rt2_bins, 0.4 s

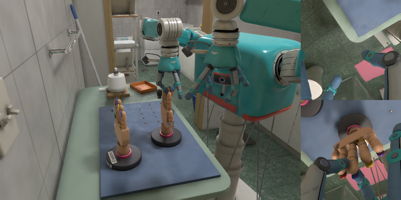R 407 55 234, 0 2 -100, -100 -4 0, 10, tips 0 -12 122, 81 0 120, 0 11 122, -76 0 122. L 397 302 310, 0 0 -100, 2 -100 0, 47, tips 0 30 123, 95 0 110, 0 -30 123, -95 0 110. Base. Camera 767 699 526, -37 -83 -41, -91 41 -1

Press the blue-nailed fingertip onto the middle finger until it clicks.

0 128 128 135 128 128 128 255 128 128 128 128 128 128 128 128 128 128 128 128 128 128 128 128 128 128 160 128 128 128 128 128 128 128 128 128 128 128 128 128 128 128
